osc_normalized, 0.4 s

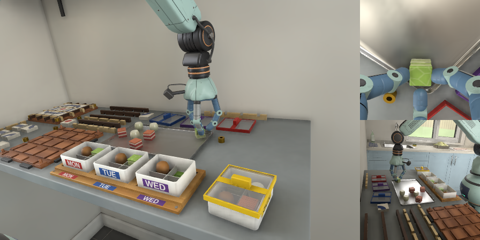R 541 24 893, -1 0 -100, 92 39 -1, 24, tips 0 -22 146, 18 12 146, -14 9 144. Base. Camera 63 -368 1146, 66 67 -34, 68 -73 -11

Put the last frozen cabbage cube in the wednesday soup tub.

[-0.052, -0.025, 0.093, 0.000, 0.000, 0.035, 0.90, 0.000, 0.010, -0.001, -0.008, -0.004, 0.002, 0.009, -0.006, 0.001, 0.000, 0.000, 0.000]
